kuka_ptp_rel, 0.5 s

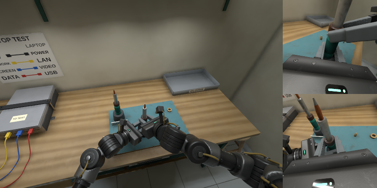R joints 37 23 -71 121 4 -65 -132, 510 14 137, 73 49 -49, 56 -83 0, 30. L joints 0 2 -13 106 -34 -23 -170, 519 10 82, 70 -69 -19, -70 -71 -1, 29. Torso joints 765. Camera 132 5 665, 72 5 -70, 6 -100 0

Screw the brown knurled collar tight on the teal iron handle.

R: PTP_REL {A1 -0.03, A2 -0.08, A3 0.18, A4 -0.04, A5 -0.59, A6 -0.07, A7 0.65}
R: GRIP(50.2)
L: PTP_REL {A1 -0.06, A2 -0.18, A3 -0.04, A4 0.09, A5 0.25, A6 -0.42, A7 -0.08}
L: GRIP(50.0)
